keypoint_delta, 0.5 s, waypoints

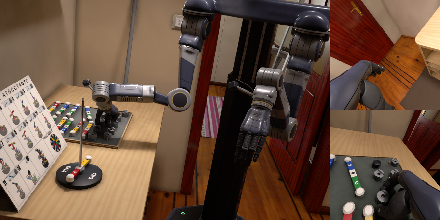R -203 639 1460, -31 93 21, 56 0 83, 32, tips 15 23 124, 24 70 125, 6 70 125, -10 40 66, -21 39 59. L 292 466 952, 0 100 0, 41 0 91, 96, tips 15 12 123, 21 -106 124, 4 -106 125, -13 -107 122, -28 -104 102. Base. Camera 1417, 4 35 93, 99 -12 0

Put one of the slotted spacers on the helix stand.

R500500500511500516489500484t500502500i500495500m500493500r500501499l500500500 L500500500500500500500500500 B500500500
